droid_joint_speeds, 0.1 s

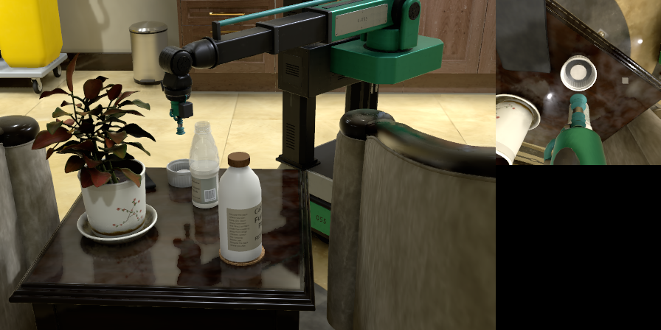R joints 92 88 180 172 0 -88 -92, 22 -832 607, 0 0 -100, 0 100 0, 40. Torso joints 326. Camera 1272 -1681 1202, -69 59 -42, 66 75 -2

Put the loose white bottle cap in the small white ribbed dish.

done
